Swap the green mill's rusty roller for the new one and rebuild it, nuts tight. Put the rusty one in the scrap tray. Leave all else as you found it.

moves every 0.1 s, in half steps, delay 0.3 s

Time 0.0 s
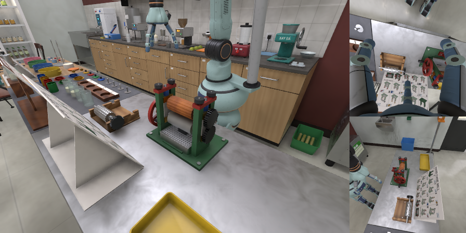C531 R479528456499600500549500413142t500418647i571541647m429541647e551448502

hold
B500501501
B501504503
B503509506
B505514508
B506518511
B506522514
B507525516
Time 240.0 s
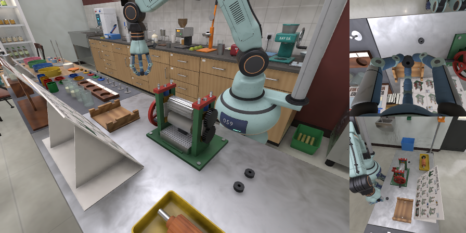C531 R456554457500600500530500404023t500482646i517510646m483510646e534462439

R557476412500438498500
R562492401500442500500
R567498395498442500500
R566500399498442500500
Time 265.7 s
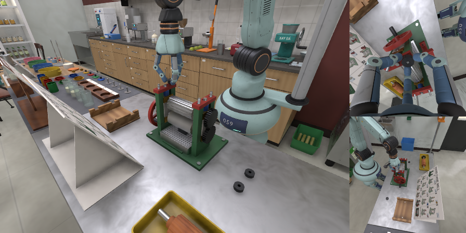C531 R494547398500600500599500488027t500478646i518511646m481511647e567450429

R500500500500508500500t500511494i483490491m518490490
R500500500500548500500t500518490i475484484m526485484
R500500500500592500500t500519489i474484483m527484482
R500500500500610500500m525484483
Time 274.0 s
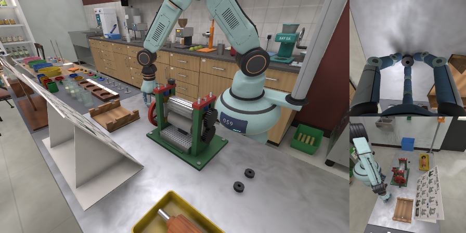C531 R467599445500600500409500459028t500478646i519511646m481511647e522471434

R500496500t500505498i494496497m508496496
R500478500t500509496i489493494m512492493
R500456500t500511495i487492493m513492493
R500448500
R500456500t500507497i492496496m508495496
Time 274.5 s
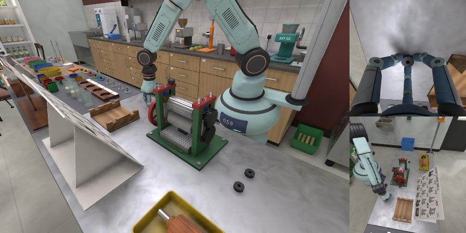C531 R467599445500600500409500459024t500480646i518510646m483510647e522471434

R500472500m508494496
hold
hold
R498500500
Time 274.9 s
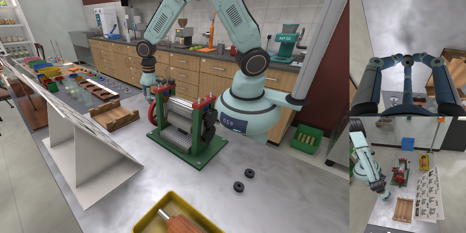C531 R467589445500600500409500459023t500481646i517510646m484510646e528466434

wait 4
R500502500
hold
hold
hold
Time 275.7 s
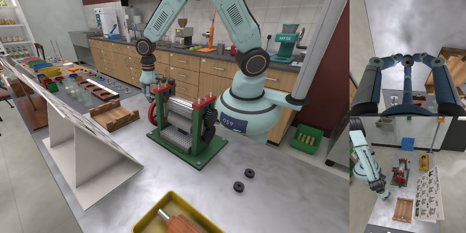C531 R467588445500600500409500459023t500480646i517510646m484509646e528466434

R500476500500482500500
R500450500500462500500
R500422500500442500500
R500400500500424500500t500508497i492494496m508493496
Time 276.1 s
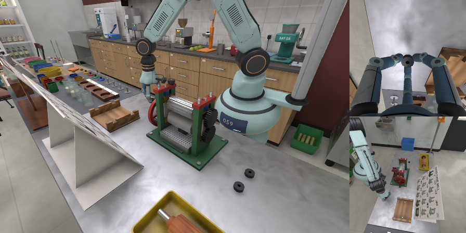C531 R467588445500600500410500457023t500480646i517510646m484509646e528466434

R500388500500414500500t500509496i491493495m510492494
R500384500500412500500t500510496i489492495m511492494
R498384500500412498500t500511495m512492493
R500390496500412498500m512492494
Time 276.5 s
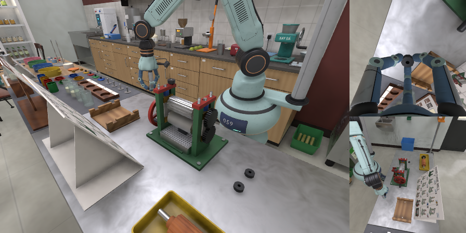C531 R467569445499600500440500420023t500480646i517510646m484509646e537460434

R507406475500408498500i489493494
R514428449500404498500
R524460420500406500500
R528486401498410500500
